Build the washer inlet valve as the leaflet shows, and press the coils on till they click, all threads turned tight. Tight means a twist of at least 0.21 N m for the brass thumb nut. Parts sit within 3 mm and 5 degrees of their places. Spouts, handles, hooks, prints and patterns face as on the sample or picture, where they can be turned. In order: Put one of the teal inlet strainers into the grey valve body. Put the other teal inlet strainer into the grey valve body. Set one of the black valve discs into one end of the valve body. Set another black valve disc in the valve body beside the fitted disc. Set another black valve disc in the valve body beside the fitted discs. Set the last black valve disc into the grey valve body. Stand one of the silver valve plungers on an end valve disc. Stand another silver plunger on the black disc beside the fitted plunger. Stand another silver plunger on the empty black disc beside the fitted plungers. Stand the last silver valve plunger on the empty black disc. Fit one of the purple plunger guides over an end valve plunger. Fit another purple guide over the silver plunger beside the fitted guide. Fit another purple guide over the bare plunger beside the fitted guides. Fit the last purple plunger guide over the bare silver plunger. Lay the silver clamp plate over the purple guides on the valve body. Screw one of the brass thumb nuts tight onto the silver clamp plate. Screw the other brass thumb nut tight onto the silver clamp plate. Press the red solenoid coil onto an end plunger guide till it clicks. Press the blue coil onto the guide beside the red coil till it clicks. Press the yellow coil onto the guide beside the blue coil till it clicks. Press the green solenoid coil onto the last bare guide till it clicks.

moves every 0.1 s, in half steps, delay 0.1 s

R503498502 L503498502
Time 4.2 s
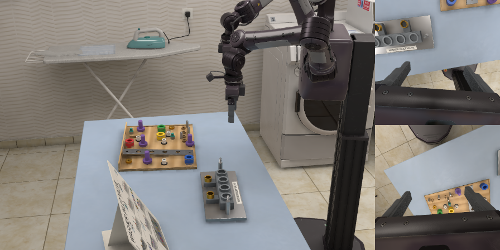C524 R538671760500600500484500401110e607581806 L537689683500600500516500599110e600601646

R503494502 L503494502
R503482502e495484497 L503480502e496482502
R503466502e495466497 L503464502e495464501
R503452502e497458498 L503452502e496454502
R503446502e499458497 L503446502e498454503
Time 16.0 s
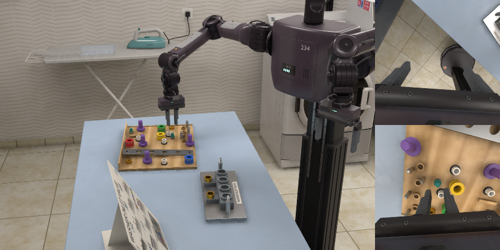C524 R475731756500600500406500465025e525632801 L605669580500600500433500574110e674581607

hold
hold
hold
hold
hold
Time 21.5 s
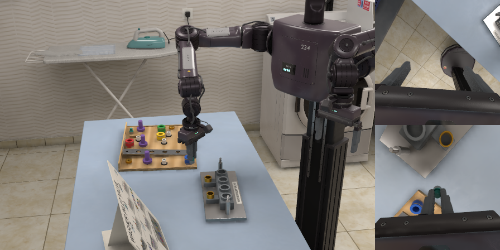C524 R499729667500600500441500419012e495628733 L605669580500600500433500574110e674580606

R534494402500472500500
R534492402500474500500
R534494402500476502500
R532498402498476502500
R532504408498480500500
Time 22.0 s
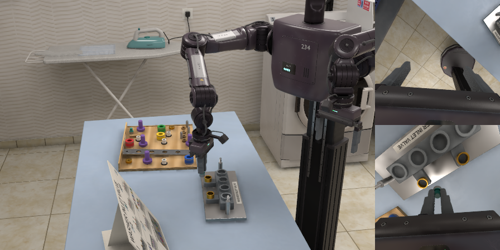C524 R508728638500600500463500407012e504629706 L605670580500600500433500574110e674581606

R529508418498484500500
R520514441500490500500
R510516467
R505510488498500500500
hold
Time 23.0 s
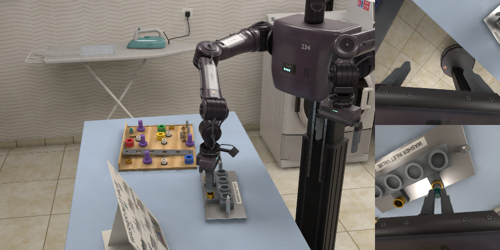C524 R513732624500600500470500405012e514632692 L605670580500600500433500574110e674581606

R502516506
R500516506
R500518504
R500520504
R500524502
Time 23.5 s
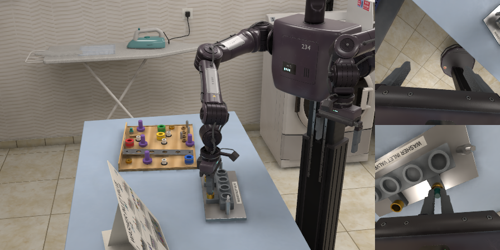C524 R514736624500600500470500405012e514635691 L606669580500600500433500574110e674580606

R498526502
R496526500
R496532500
hold
hold
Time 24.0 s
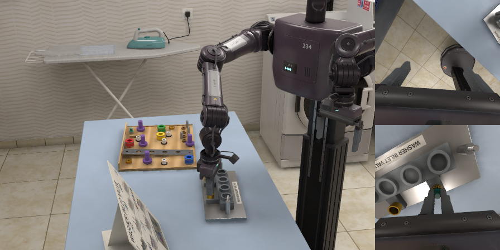C524 R513738624500600500470500405012e516636690 L606669581500600500433500574110e673580606

hold
hold
R496522502
R498514502
R500506504
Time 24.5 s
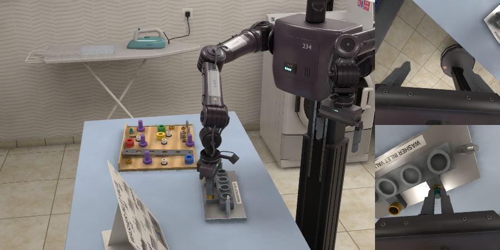C524 R513738624500600500470500405012e516636690 L606670580500600500433500574110e673580606

R500500504500500500510
R502500504500500500508
hold
hold
R500496504
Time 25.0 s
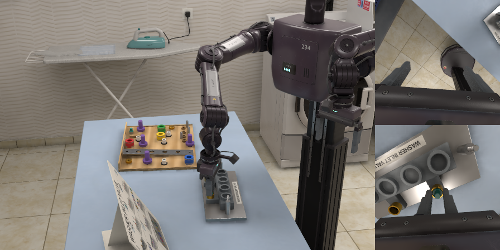C524 R513738624500600500470500405021e515636691 L605669580500600500432500574110e674581606

R500484504
R500472506
R491474523498504500500
R477482547498510500505
R462488570500520498500
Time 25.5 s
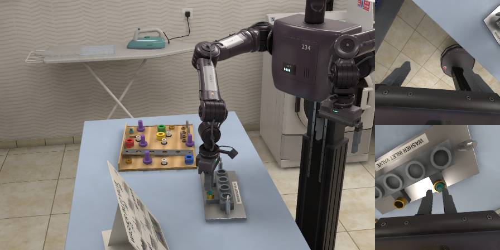C524 R511733628500600500467500406020e510632697 L606670580500600500432500574110e674581606

R451492585500528496500
R450494591498534496500
R450494591496536496500
R453494587496536496500
R455496583498536496500
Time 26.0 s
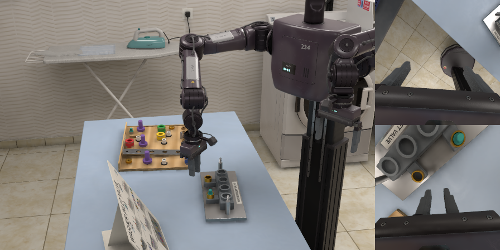C524 R497731652503600497439499421025e498631722 L605669580500600500433500574110e674581606

R457496582498536496500
R457498578498536498500
R457498576498536498500
R457498576496536498500
R460498574496536498500
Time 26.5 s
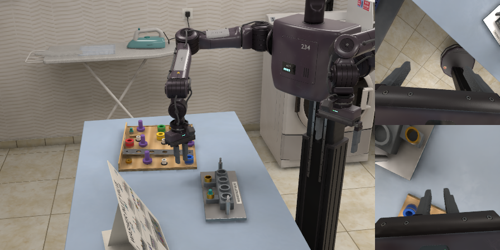C524 R485731673504600493415500447025e495631745 L605669580500600500433500574110e674581606

R460496572496536498500
R460496570496536498500
R460498570496536498500
R462500570496536500500
R462500570496536500500
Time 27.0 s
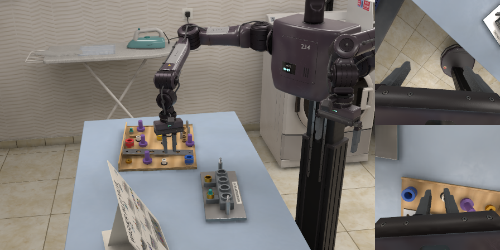C524 R473731693503599488402500479025e499631764 L605669580500600500433500574110e674581606

R460498570496534500500
R460498570496534500500
R460500570496536500500
R460500570496536502500
R460498570496536502500
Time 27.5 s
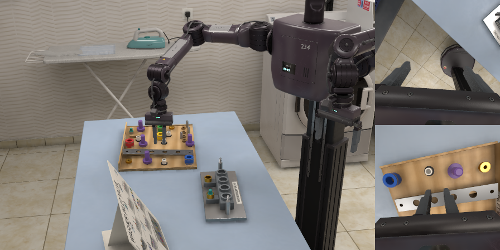C524 R462731712498599484401500513025e504631777 L605669580500600500433500574110e674581606

R458498572496536502500
R458500574496536502500
R457502576496536502500
R455502575496536502500
R455502577498536502500
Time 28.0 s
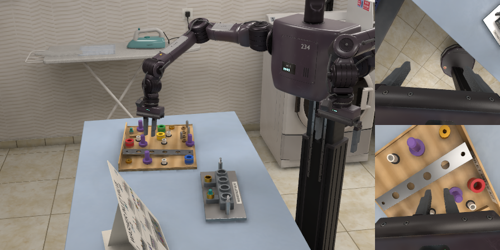C524 R449731733491598482412500547025e510631786 L605669580500600500433500574110e674581606

R453502581498536504500
R453502583496536504500
R451504587496536504500
R448508591498536504500
R451512587498532504500
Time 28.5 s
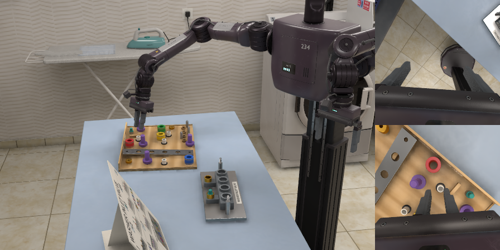C524 R435733757482597483433500574025e512631788 L605669580500600500433500574110e674581606

R455514577498526502500
R468516558500514502500e481506475
R482518533
R493508514
hold
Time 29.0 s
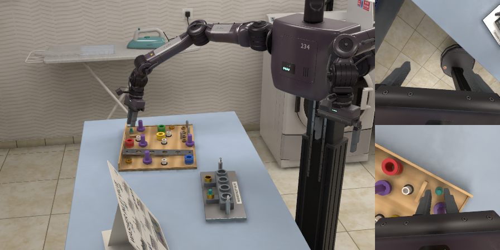C524 R427738770479597485442500582025e508633783 L605669580500600500433500574110e674580606

hold
hold
R502506502
R500514502
R502524500
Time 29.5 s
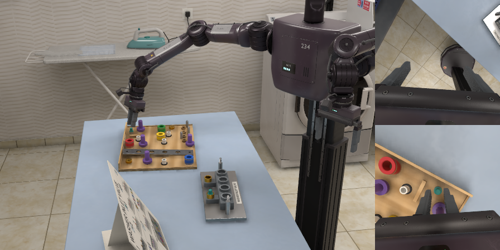C524 R426739770479597485442500582025e508634783 L605669580500600500433500574110e674580606

R504528498
R504518500
hold
hold
R502496500500500500482
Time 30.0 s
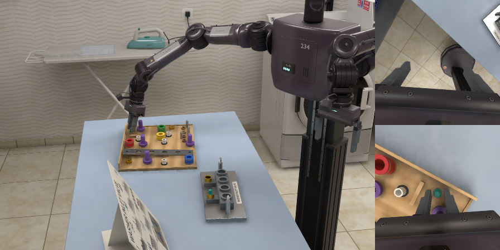C524 R427744770479597485442500582025e507636781 L605669580500600500433500574110e674580606

hold
hold
hold
hold
hold
R504494500
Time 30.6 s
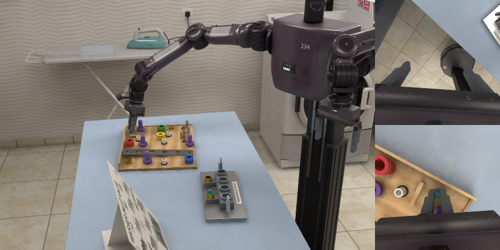C524 R426744770479597485442500582012e507636780 L605669580500600500433500574110e674580606

R504480500
R508464494
R522452473500502500500
R539448450500506500500
R552452433500506500500
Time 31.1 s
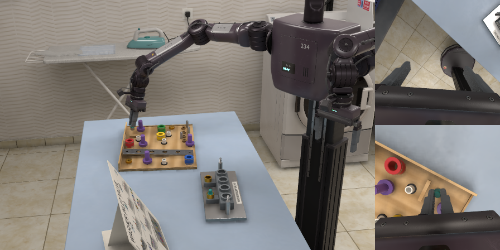C524 R430735765478597486444500583012e511631788 L605669581500600500433500574110e674580606

R559464423500506500500
R561474417500506500500
R561480417500508500500
R561482417500508500500
R563486418500508498500
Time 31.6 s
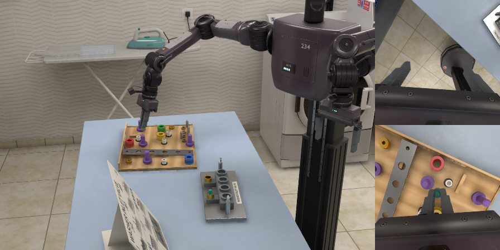C524 R446727743477597488450499587012e516629793 L605669580500600500433500574110e674580606

R563488416498508498500
R563490416498508500500
R563490418500510500500
R563492418500510500500
R561494417500508500500
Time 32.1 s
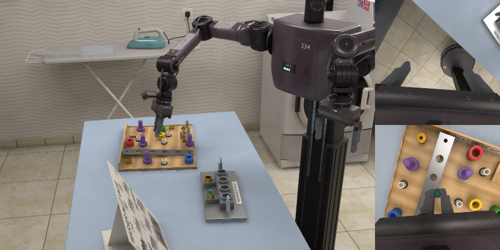C524 R463725719476597489458500591012e512630788 L605669580500600500433500574110e674580606

R561496417500508500500e461504446
R563496418500510498500e458498437
R561494417500510500500e460506431
R563498420500508500500e462508424
R563500418500508500500
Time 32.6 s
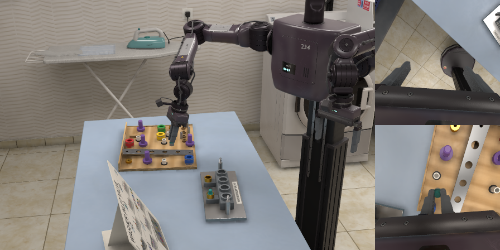C524 R480724696476597491466500594012e502631772 L605669580500600500433500574110e674581606

R561500417500510500500
R563502418500510500500
R563504418500508500500
R561506419500508500500e488510393
R561506419500508500500e495490385
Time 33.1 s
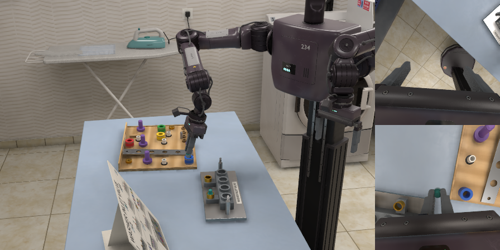C524 R497726673475597494474500596012e495635744 L605669580500600500433500574110e674581606

R561508419498506500500e505476382
R559512423498506500500e515484389
R552516433500506500500e522490397
R537518452e521496425
R522518473
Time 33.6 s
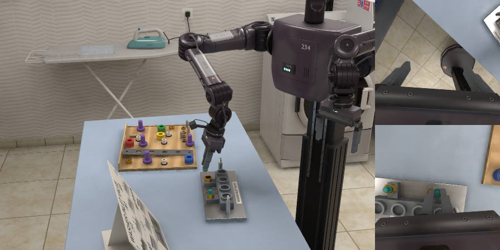C524 R511730653474597495479499598012e499631716 L606670580500600500433500574110e674581606

R511512491
hold
hold
hold
hold
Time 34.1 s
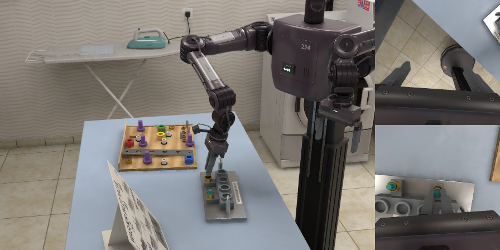C524 R512731652475597495479500598012e500632714 L605669580500600500433500574110e674581606

hold
R500498506
R498498508
hold
hold
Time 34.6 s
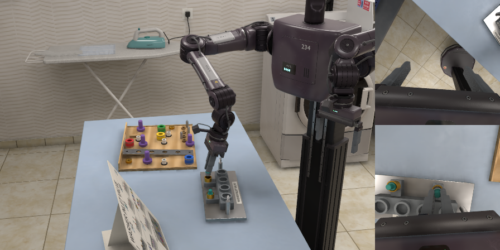C524 R512731652475597495478500598012e500632715 L605670580500600500433500574110e674581606

hold
hold
R502502500
R502504498
R500506500
R500510502
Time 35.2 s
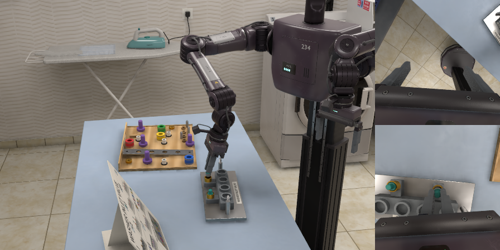C524 R512732651475597495478500598012e500632714 L605670580500600500433500574110e674581606

R500514504
R500516504
R500518502
R500522502
R500524500
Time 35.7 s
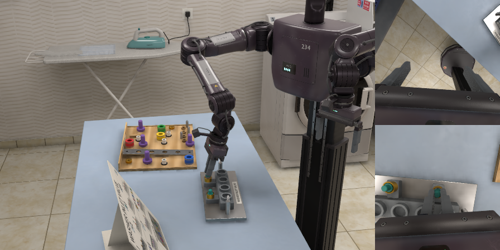C524 R512736652474597495478500598012e501635714 L606669580500600500433500574110e674581606

R498524500
R496526500
R496532500
R496532500
hold
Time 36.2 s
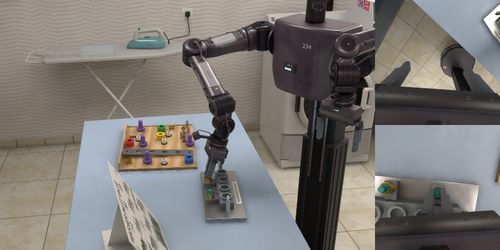C524 R512738652474596495479500598012e501636713 L606669581500600500433500574110e673580606

hold
hold
R498524500
R498516502
R500508502
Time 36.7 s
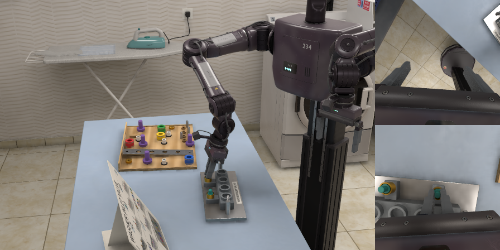C524 R512738652474596495479500598012e501636713 L606670580500600500433500574110e673581606

R502502502500500498510
R502502502500500498508
hold
R502502502498500500500
R502498500
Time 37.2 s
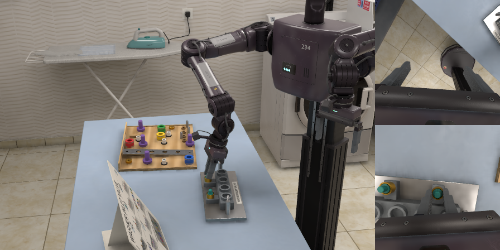C524 R512738651475597495478500598020e501636714 L605669580500600500432500574110e674581606

R500486502
R500474506
R495474524
R485482543500500498511
R476490567500500496500
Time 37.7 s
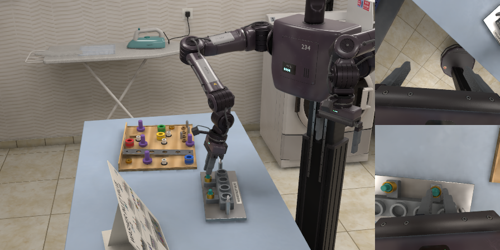C524 R511733656475597495478500598020e498633719 L606670580500600500433500574110e674581606

R469494584500500496500e481484581
R464494594502500494500
R464494598502500494500
R464496598500500494500
R466498598500500492500
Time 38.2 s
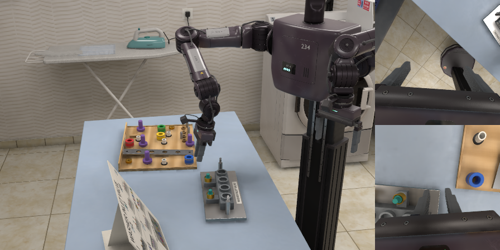C524 R501731681480598495478500598031e495629747 L605669580500600500433500574110e674581606

R466500598502500492500
R466500596502500494500
R466500596502500492500
R466502598502500492500
R466502598502500492500
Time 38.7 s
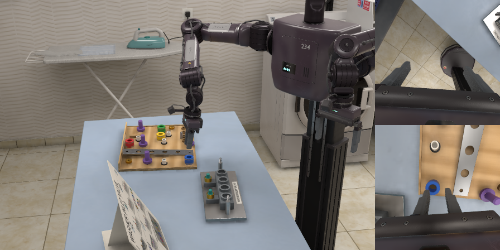C524 R491732707488599497478500598031e503629776 L605669580500600500433500574110e674580606

R466502598502500492500
R466504596502500494500
R466504596502500494500
R466506596502500494500
R466508596500500494500
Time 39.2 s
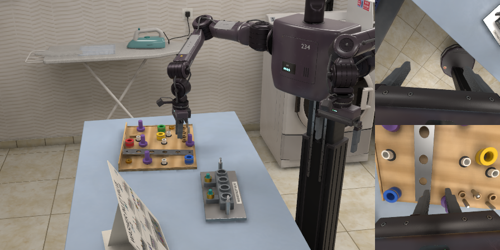C524 R481733734494600499478500598031e516629793 L605669580500600500433500574110e674580606

R466510596500500494500
R466512594502500494500
R469516588502500494500e513506509
R473520579e508506504
R481522555e500504498
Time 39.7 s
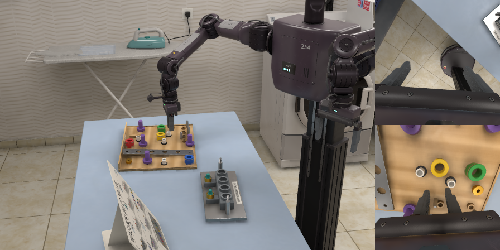C524 R472738759500600500478500598031e522630799 L605669580500600500433500574110e674581606

R490522531e492502494
R497514512
R502502502
hold
hold
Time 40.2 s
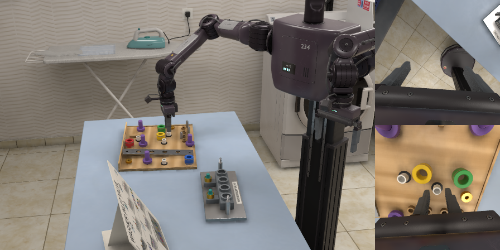C524 R470741764500600500478500598031e522630799 L605669580500600500433500574110e674580606

hold
hold
R504498498
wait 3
R502504500
R502512500
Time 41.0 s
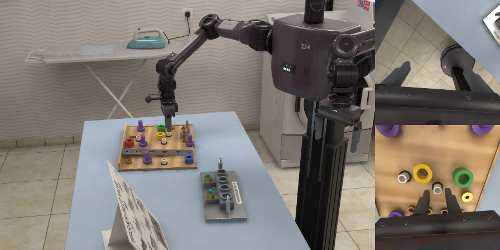C524 R470741763500600500478500598031e522630799 L605669580500600500433500574110e674580606

R504520500
R504522500
R504512500
R502502498500500500500
hold
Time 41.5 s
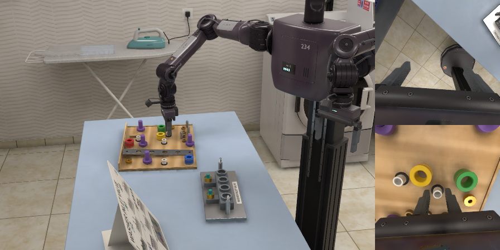C524 R470745763500600500478500598031e520630797 L605669580500600500433500574110e674580606

R502498500500500500481
hold
hold
hold
hold
hold
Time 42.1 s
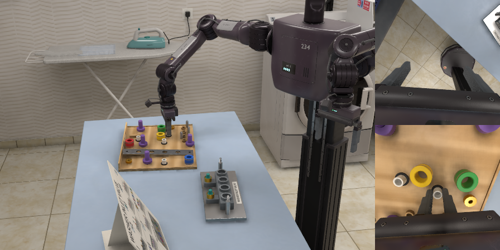C524 R470746763500600500478500598018e519630796 L605669580500600500433500574110e674580606

R504488500
R504470498
R511456479
R523448451
R533452424
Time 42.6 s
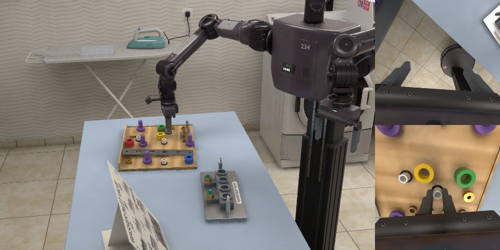C524 R472739760500600500478500598018e522630799 L605669581500600500433500574110e674580606

R538464408
R540474402
R540480400
R540484400
R542486400
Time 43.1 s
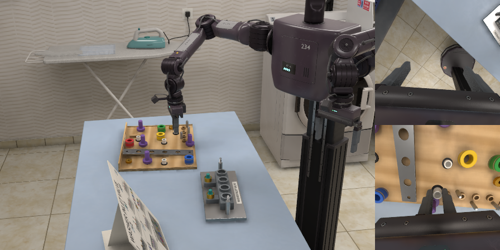C524 R482731734500600500478500598018e513629790 L605669580500600500433500574110e674580606

R544490400
R542492400
R540492400e451494417
R540492400e455492409
R542494398
